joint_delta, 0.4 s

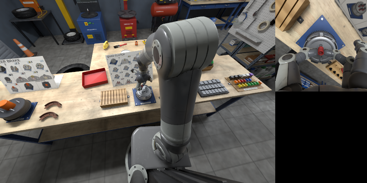R joints -28 16 -18 118 -7 55 29, 505 97 115, 0 1 -100, 79 -61 -1, 15, tips 0 -21 158, 30 105 171, 0 17 160, -30 105 171. Torso joints 747. Camera 12 154 746, 58 -2 -82, -4 -100 0

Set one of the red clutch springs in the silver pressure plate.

R506523506511524461501486t500502499i500500500m500496498r500501500
